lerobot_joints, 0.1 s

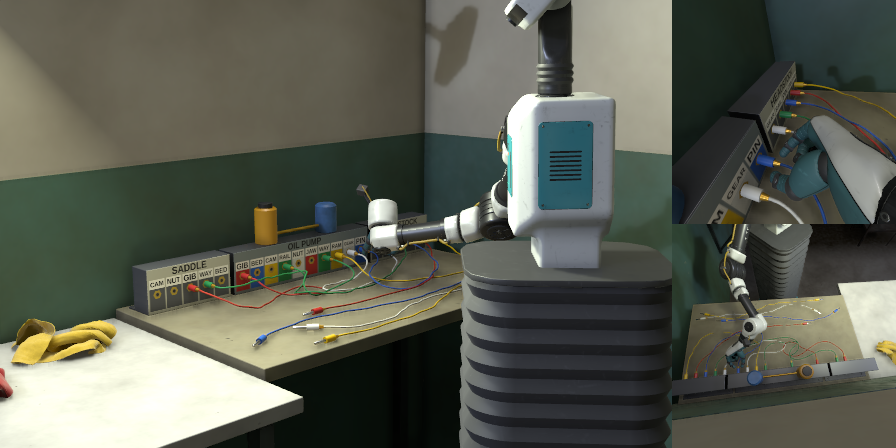R joints 4 48 69 -7 -70 148, 374 -742 870, 52 -46 -72, -67 -74 0, 12, tips 15 28 124, 15 66 125, 7 43 74, -10 41 66, -22 39 58. Torso joints 360. Base. Camera 237 1723 1442, 9 -98 -20, -100 -9 -1
{"j1.pos": 4.2, "j2.pos": 48.0, "j3.pos": 69.3, "j4.pos": -7.5, "j5.pos": -70.3, "j6.pos": 148.3, "grip.pos": 12, "thumb_x.pos": 15.2, "thumb_y.pos": 27.7, "thumb_z.pos": 124.2, "index_x.pos": 14.9, "index_y.pos": 65.5, "index_z.pos": 125.1, "middle_x.pos": 6.6, "middle_y.pos": 43.3, "middle_z.pos": 73.9, "ring_x.pos": -10.0, "ring_y.pos": 40.5, "ring_z.pos": 65.7, "little_x.pos": -21.5, "little_y.pos": 39.5, "little_z.pos": 58.4, "t1.pos": 360.1, "forward.pos": 0.0, "left.pos": 0.0, "turn_left.pos": 0.0}

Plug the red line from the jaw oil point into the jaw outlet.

{"j1.pos": -2.7, "j2.pos": 51.0, "j3.pos": 78.2, "j4.pos": -4.3, "j5.pos": -74.9, "j6.pos": 152.1, "grip.pos": 13, "thumb_x.pos": 15.4, "thumb_y.pos": 27.2, "thumb_z.pos": 124.8, "index_x.pos": 14.6, "index_y.pos": 65.7, "index_z.pos": 125.1, "middle_x.pos": 6.6, "middle_y.pos": 43.4, "middle_z.pos": 73.5, "ring_x.pos": -10.1, "ring_y.pos": 40.5, "ring_z.pos": 65.7, "little_x.pos": -20.9, "little_y.pos": 39.5, "little_z.pos": 59.3, "t1.pos": 360.1, "forward.pos": 0.2, "left.pos": -0.1, "turn_left.pos": 0.0}
